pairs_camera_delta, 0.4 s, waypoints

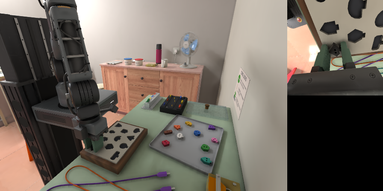R -167 166 475, 2 92 39, 90 15 -41, 27. Base. Camera 377, -2 -92 -39

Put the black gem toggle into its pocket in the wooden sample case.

position x=+0 y=+0 z=+1 grip=+15 | base forward=+0 left=+0 turn_left=+0.0
